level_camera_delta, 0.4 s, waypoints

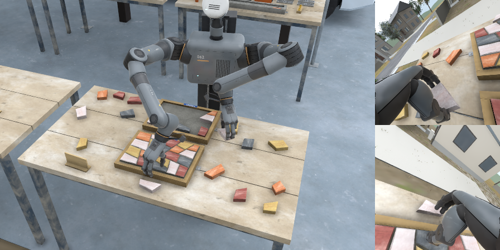R -142 1152 1125, 0 100 1, -68 0 -73, 56, tips 17 10 123, 27 83 125, 6 83 125, -13 40 67. L 188 1135 1357, 1 100 -1, -29 1 96, 66, tips 17 -3 124, 27 -86 125, 6 -85 124, -13 -42 57. Base. Camera 1190, 0 63 78, 100 0 0

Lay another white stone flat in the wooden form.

R471516452498480499501t500500500i500500500m500500500r500500500 L427499548500536501485t501485500i499508500m500508499r500501501 B500500500
